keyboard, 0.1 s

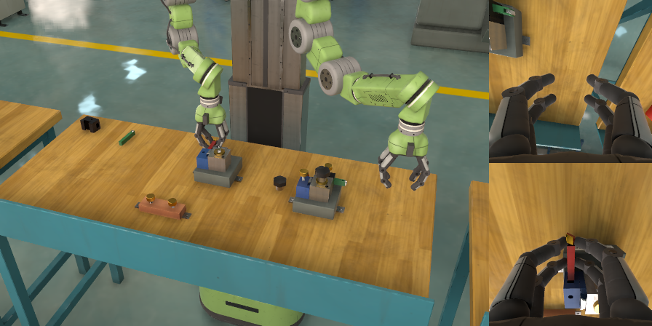R -120 928 1440, 0 100 1, 96 0 -28, 6, tips 19 -10 146, 18 12 146, -18 11 146, -18 -11 145. L 387 817 1084, 0 100 -1, 99 0 -15, 48, tips 19 32 147, 18 -32 147, -18 -32 147, -18 32 147. Base. Camera 991, -1 57 82, 100 2 0

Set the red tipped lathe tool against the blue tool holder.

R> d1 w3 x6
